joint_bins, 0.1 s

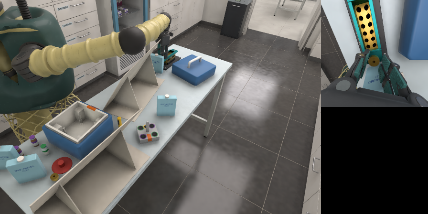R joints 111 20 72 89 -70 -81 -130, 775 52 914, -1 0 -100, 26 -96 0, 35. Torso joints 499. Base. Camera 480 -1199 1589, 18 73 -67, 98 -20 4

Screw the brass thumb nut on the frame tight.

128 128 128 128 128 128 128 79 128 128 128 128
